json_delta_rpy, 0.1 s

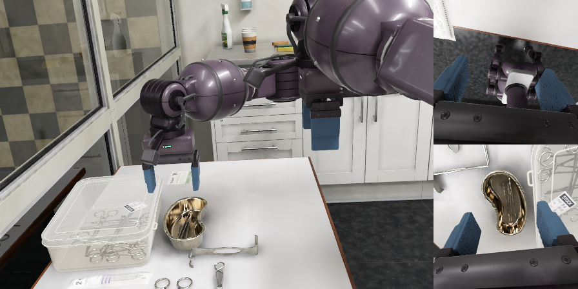R 863 62 147, 0 1 -100, 100 3 0, 79. L 595 195 285, 0 0 -100, 0 -100 0, 94. Camera 691 864 505, 9 -94 -33, -99 -7 -8

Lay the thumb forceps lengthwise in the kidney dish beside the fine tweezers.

{"right": {"position": {"x": 0.0, "y": -0.1, "z": 0.0}, "grip": 1.00}}
